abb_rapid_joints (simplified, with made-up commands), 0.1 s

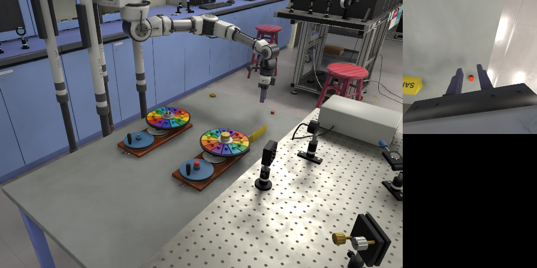R joints -59 88 99 80 -90 -81 152, 799 190 66, -1 -1 -100, -12 99 -1, 32. Torso joints 642. Base. Camera 1139 -1169 693, -37 77 -52, 89 45 2
MoveAbsJ [-58.6,88.2,98.6,79.8,-90.4,-81.5,152.0], v10, fine, tool0;
g_MoveTo 32.4;
Set_torso [641.6];
Set_base [0.0,0.0,0.0];

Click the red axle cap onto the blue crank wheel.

MoveAbsJ [-50.7,86.4,99.1,67.1,-90.4,-80.1,154.1], v600, fine, tool0;
Set_torso [642.4];
